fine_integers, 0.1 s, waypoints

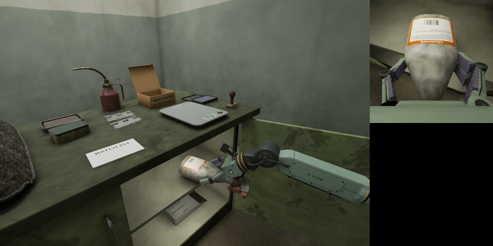R 654 317 353, 34 73 -59, 90 -43 -1, 101. Camera 57 360 824, 92 6 -39, 5 -100 -4
65402,31704,35347,-20572,-12913,-10420,10113

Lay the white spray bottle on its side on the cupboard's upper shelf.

69688,36943,34970,-21071,-12236,-10907,9164
